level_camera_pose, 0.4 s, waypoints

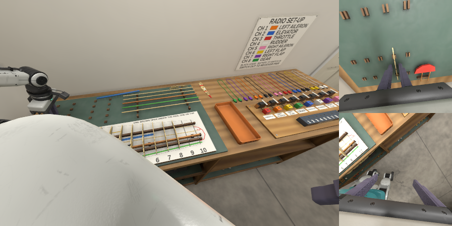R 314 234 -18, 0 100 0, 83 0 -56, 128. L -597 471 360, -33 94 -7, 21 0 -98, 22. Base. Head 34 49. Camera 503, 0 75 66, 100 0 0
R578558246500600500583500444128 L351618340467594493521500402022 B500500500 E500500

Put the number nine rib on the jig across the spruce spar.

R578559246 L351618340467594493521500402000
